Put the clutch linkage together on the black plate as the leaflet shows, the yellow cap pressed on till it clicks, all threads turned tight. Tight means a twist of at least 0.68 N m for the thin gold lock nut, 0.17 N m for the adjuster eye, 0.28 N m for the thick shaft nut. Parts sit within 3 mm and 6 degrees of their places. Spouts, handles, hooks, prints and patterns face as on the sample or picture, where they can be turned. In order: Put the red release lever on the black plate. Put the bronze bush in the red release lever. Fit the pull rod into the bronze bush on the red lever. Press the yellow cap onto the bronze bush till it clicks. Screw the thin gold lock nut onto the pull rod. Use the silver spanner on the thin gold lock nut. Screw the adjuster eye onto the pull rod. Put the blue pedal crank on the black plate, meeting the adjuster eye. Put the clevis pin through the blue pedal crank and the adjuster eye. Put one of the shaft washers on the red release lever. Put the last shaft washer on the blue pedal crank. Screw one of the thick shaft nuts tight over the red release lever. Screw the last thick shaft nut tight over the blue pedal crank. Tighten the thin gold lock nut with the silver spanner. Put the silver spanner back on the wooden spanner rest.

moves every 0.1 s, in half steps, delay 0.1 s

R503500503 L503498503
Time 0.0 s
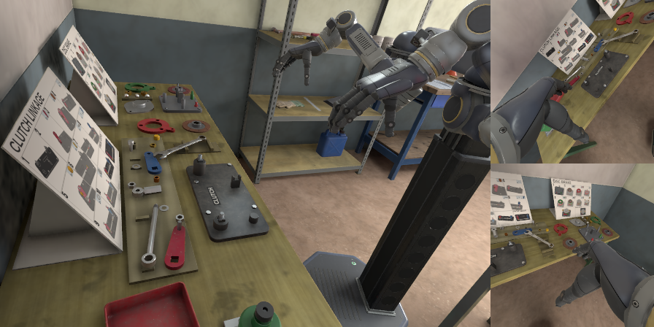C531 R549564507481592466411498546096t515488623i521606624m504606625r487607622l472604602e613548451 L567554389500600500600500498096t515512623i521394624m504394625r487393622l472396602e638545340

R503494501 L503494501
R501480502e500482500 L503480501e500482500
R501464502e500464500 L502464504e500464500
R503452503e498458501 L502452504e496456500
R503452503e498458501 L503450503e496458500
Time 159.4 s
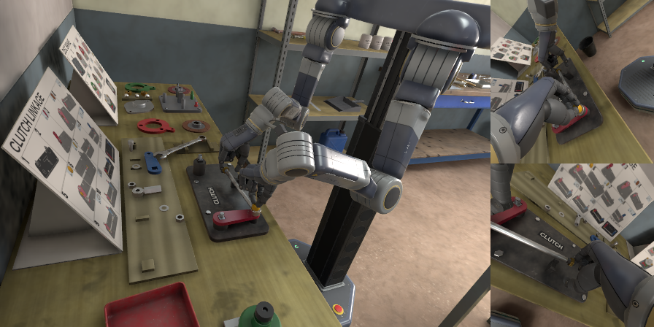C531 R508621442488599495407487466014t515527625i514569626m507543574r490540566l478539560e570603523 L526615398499600502535502406000t515459623i524445626m506447622r490458558l479459553e595596397

R512504502479500560500i496494498
R511506500479500558500i496495498
R511508500480498558500
R513510499480498558500e513492531
R509512501480500556500i497500500
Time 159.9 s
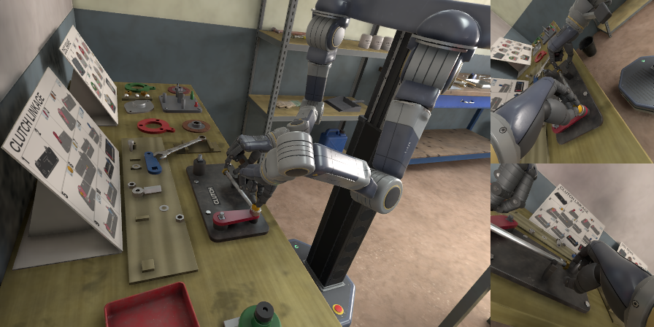C531 R509621442442579479426439473011t515527625i515564625m507543574r490540566l478539560e582601535 L526615398499600502535502406000t515459623i524445626m506446622r490458558l479459553e595596397

R504512500479500558500i499503501
R504510500479500558500
R504508498480498551500i500502500
R504506498484498539500i500501500
R502502499492500523500
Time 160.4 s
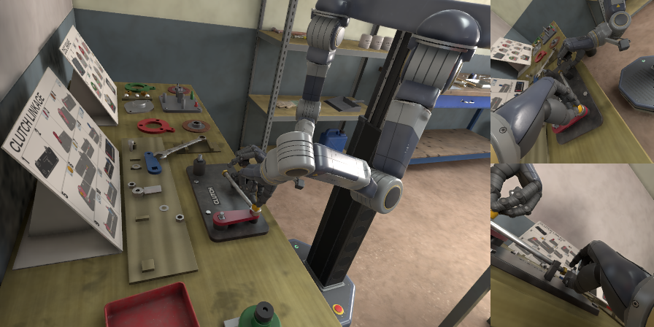C531 R510622442412534467468406488012t515527625i515566625m507544574r490540566l478539560e578601533 L526615398499600502535502406000t515459623i524445626m506446622r490458558l479459553e595596397

hold
hold
R497498499500500496500t500499500i500501500
R497498499503498490500
R496496500508498482500
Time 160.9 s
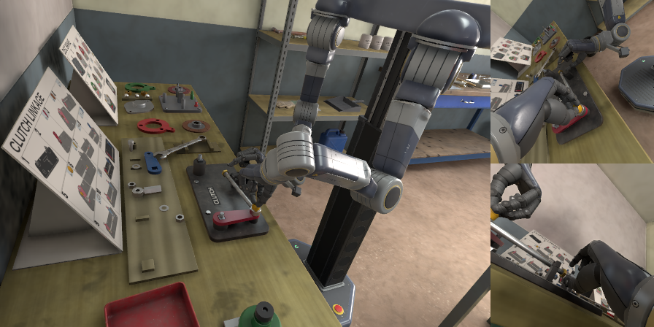C531 R510622441410526465475403491013t515527625i515567625m507544574r490540566l478539560e576602531 L526615398499600502535502406000t515459623i524445626m506446622r490458558l479459553e595596397

R493492499512496476500
R492490497514494471500
R493488499514494466500
R492488497514494466500
R492488497514494466500
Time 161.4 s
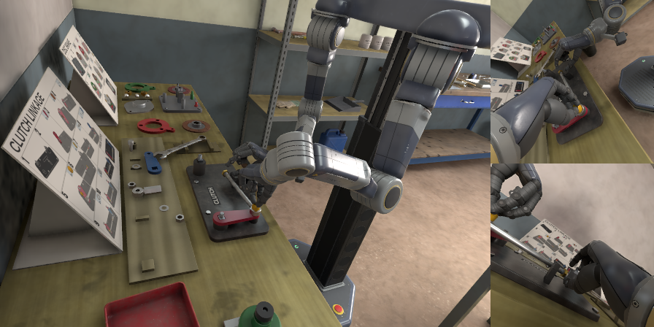C531 R508621441422553466452415479014t515527625i515567625m507544574r490540566l478539560e583600538 L526615398499600502535502406000t515459623i524445626m506446622r490458558l479459553e595596397

R492490497514494466500
R491490495514496466500
R490490496514496466500
R490490496514494466500
R491492495513494469500
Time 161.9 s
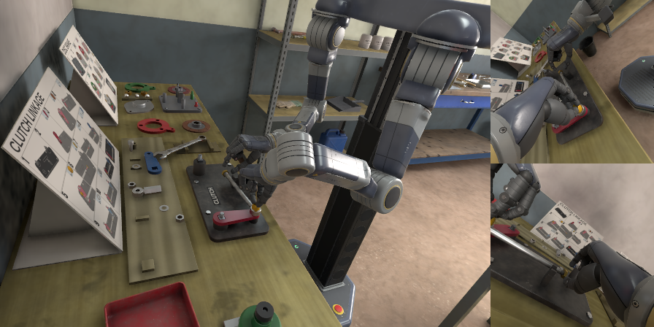C531 R507619440444578472429438466014t515527625i515567625m507544574r490540566l478539560e584600536 L526615398499600502535502406000t515459623i524445626m506446622r490458558l479459553e595596397

R494494496513494473500
R495496498509496479500
R497498497505498487500
R499500498504498494500
hold
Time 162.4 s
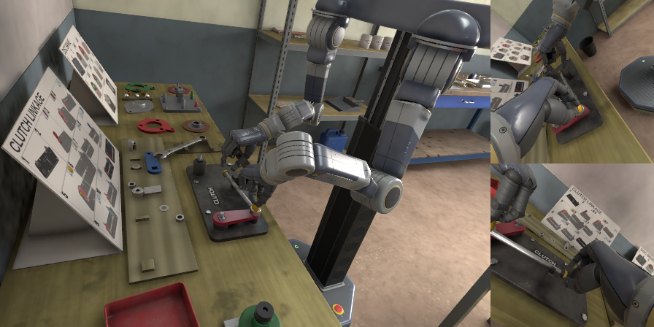C531 R506618439462589477420455459014t515527625i515567625m507544574r490540566l478539560e580601531 L526615398499600502535502406000t515459623i524445626m506446622r490458558l479459553e595596397

hold
R497506499
R497512497
R494516496
R492520497
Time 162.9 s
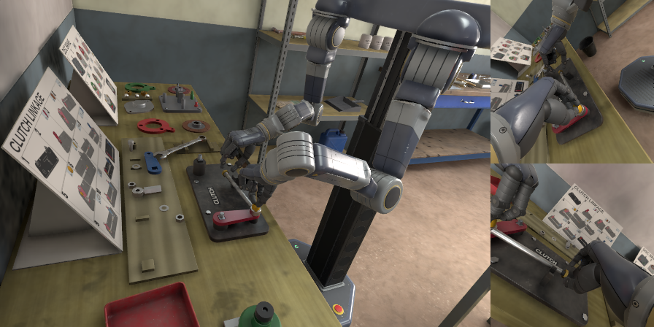C531 R505619439462590477421456458014t515527625i515567625m507544574r490540566l478539560e579602531 L526615398499600502535502406000t515459623i524445626m506446622r490458558l479459553e595596397

R492518497
R495512498
R497508499
hold
hold
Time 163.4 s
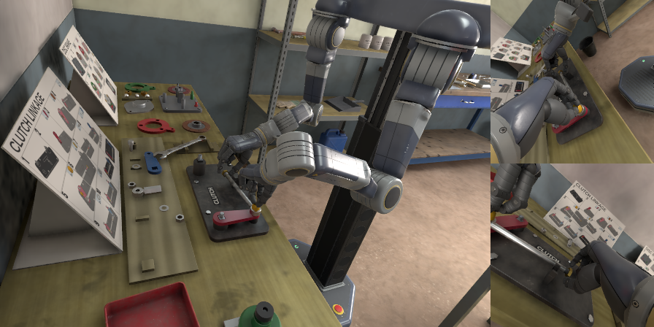C531 R504623439462590477421456458014t515527625i515567625m507544574r490540566l478539560e579602531 L526615398499600502535502406000t515459623i524445626m506446622r490458558l479459553e595596397

hold
Rt500507500i500495500
hold
Ri500495500
Rt501506499i501495500
Ri501496499
Rt501511497i501490497m500500498r500500498l501501498
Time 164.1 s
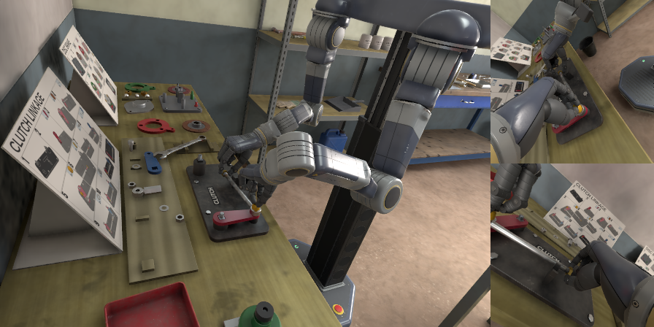C531 R504623439462590477421456458006t515532625i516562626m507544574r490540566l478539559e579602531 L526615398499600502535502406000t515459623i524445626m506446622r490458558l479459553e595596397

Rt502517494i503484494m500500497r500500497
Rt502518493i503483494l501501497
Rt502519494i503483494m500500497r500500497l501500497
Rm500500497r500500497
Rt502518494m500500497l500500498
Rm500500497r500500497l500500498
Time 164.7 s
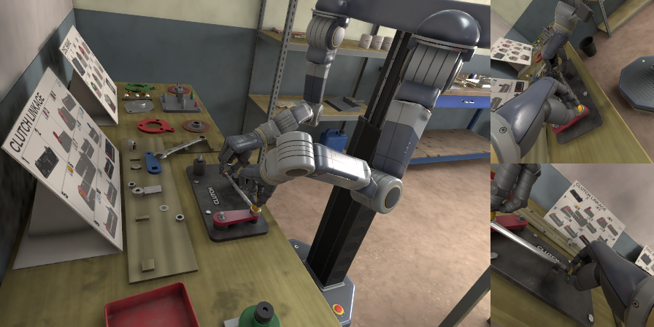C531 R504623439462590477421456458004t515534625i516562625m507544569r490540561l479539555e579602531 L526615398499600502535502406000t515459623i524445626m506446622r490458558l479459553e595596397

hold
Rm500500497r500501497l500501498
hold
Rm500500497r500501498l500501498
hold
R501498497m500501498r500501498l500501498
